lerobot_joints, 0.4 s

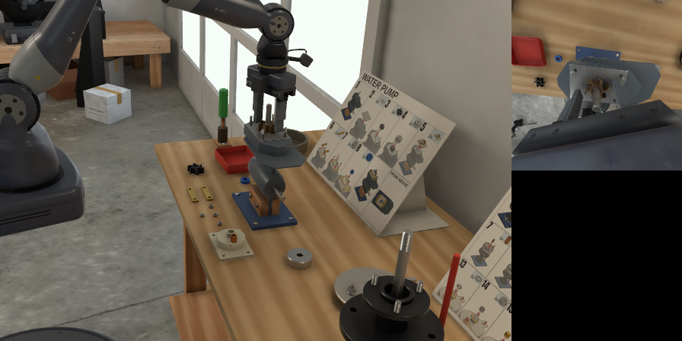R joints 19 43 65 0 73 -30, 566 -171 229, -1 0 -100, 20 -98 -1, 58. Torso joints 501. Base. Camera -101 -1210 700, 47 77 -43, 86 -51 4
{"j1.pos": 18.7, "j2.pos": 42.6, "j3.pos": 65.2, "j4.pos": 0.2, "j5.pos": 72.6, "j6.pos": -30.2, "grip.pos": 53, "t1.pos": 501.3, "forward.pos": 0.0, "left.pos": 0.0, "turn_left.pos": 0.0}

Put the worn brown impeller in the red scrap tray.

{"j1.pos": 18.7, "j2.pos": 43.1, "j3.pos": 65.6, "j4.pos": 0.1, "j5.pos": 71.8, "j6.pos": -30.2, "grip.pos": 18, "t1.pos": 501.3, "forward.pos": 0.1, "left.pos": -0.2, "turn_left.pos": 0.0}
